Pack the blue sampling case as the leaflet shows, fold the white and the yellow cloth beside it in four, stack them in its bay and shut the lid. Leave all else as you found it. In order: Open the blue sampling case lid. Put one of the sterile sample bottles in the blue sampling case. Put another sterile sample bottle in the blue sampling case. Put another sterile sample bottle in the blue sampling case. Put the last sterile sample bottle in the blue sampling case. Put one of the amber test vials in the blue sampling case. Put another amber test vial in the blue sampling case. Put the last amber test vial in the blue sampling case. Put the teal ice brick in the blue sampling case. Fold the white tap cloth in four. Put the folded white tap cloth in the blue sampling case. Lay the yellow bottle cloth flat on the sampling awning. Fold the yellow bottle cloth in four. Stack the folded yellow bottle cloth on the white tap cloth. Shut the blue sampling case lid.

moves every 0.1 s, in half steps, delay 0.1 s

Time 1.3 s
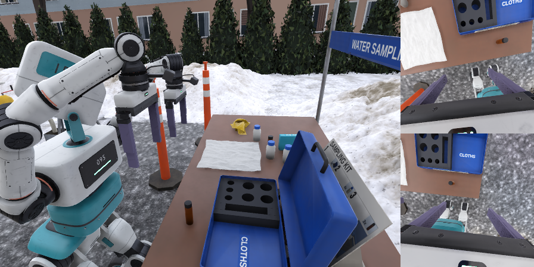C524 R462581390500600500475500403128e400549368 L475602475500600500475500403128e433555534

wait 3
E495500
E479498
E453495
E423491
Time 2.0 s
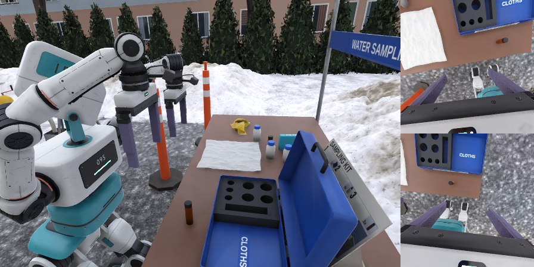C524 R462581390500600500475500403128e400549368 L475602475500600500475500403128e433555534

E394487
E370484
E352482
E342481
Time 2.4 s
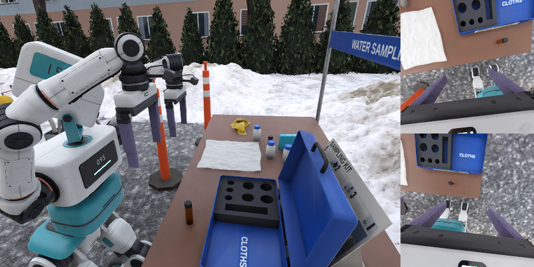C524 R462581390500600500475500403128e400549368 L475602475500600500475500403128e433555534

E339480
E345481
E358483
E379486
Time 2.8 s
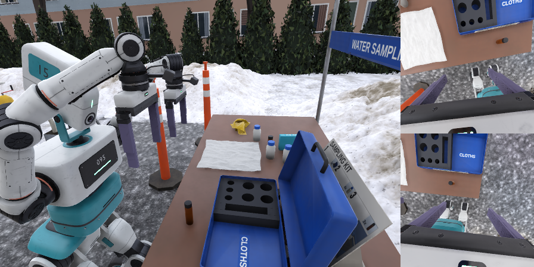C524 R462581390500600500475500403128e400549368 L475602475500600500475500403128e433555534

E405489
E436492
hold
hold
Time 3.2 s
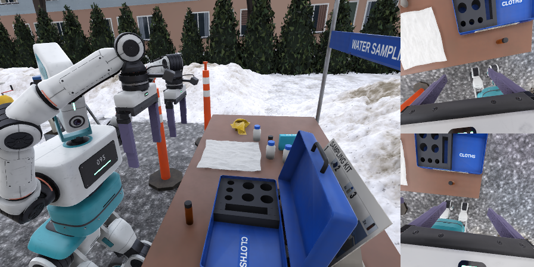C524 R462581390500600500475500403128e400549368 L475602475500600500475500403128e433555534

hold
hold
hold
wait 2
E506498
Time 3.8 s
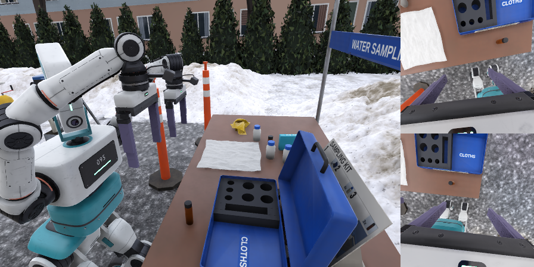C524 R462581390500600500475500403128e400549368 L475602475500600500475500403128e433555534

E526492
E557481
E590470
E618461
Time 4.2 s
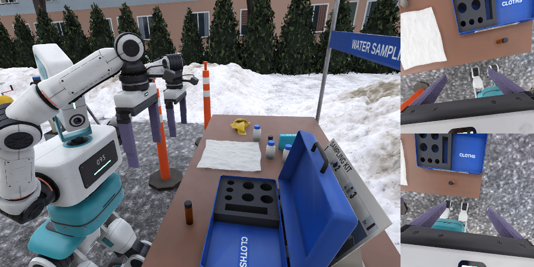C524 R462581390500600500475500403128e400549368 L475602475500600500475500403128e433555534

E635455
E639454
E629457
E607464
